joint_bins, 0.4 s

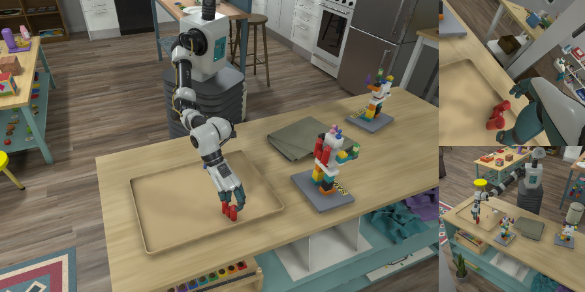R joints 52 42 61 36 -76 -9, 588 -590 90, 0 0 -100, 98 -20 0, 76, tips 15 1 124, 24 92 126, 6 93 126, -10 40 66, -22 39 60. Torso joints 262. Base. Camera 978 -1139 833, -49 62 -62, 79 61 -1

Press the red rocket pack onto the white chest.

123 126 122 131 137 122 202 128 128 128 128 128 128 128 128 128 128 128 128 128 128 128 128 128 128 128
